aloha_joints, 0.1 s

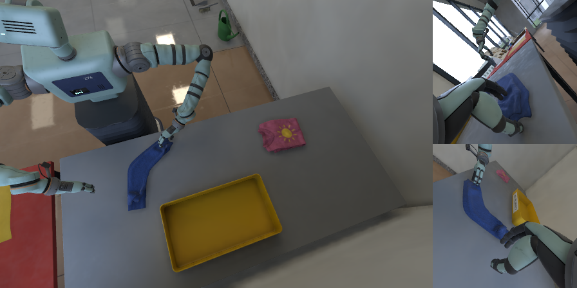R joints 99 64 -94 103 122 -41 -11, 511 -106 134, 0 1 -100, 34 94 1, 34, tips 12 16 104, 18 62 105, 4 63 105. L joints -3 84 -21 126 125 -24 -58, 343 248 24, 16 -30 -94, -45 83 -34, 58, tips 13 -4 104, 18 -74 105, 3 -75 105. Torso joints 214. Base. Camera 811 331 998, -36 16 -92, 31 95 4
[-0.052, 1.459, -0.374, 2.205, 2.174, -0.425, -1.012, 0.72, 0.013, -0.004, 0.104, 0.018, -0.074, 0.105, 0.003, -0.075, 0.105, 1.722, 1.123, -1.644, 1.805, 2.129, -0.717, -0.186, 0.42, 0.012, 0.016, 0.104, 0.018, 0.062, 0.105, 0.004, 0.063, 0.105, 0.214, 0.000, 0.000, 0.000]

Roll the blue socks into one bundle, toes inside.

[-0.060, 1.424, -0.367, 2.192, 2.183, -0.436, -1.039, 0.57, 0.013, -0.015, 0.104, 0.018, -0.068, 0.105, 0.004, -0.071, 0.105, 1.718, 1.118, -1.638, 1.795, 2.142, -0.727, -0.199, 0.42, 0.012, 0.016, 0.104, 0.018, 0.061, 0.105, 0.004, 0.063, 0.105, 0.214, 0.000, 0.000, 0.000]
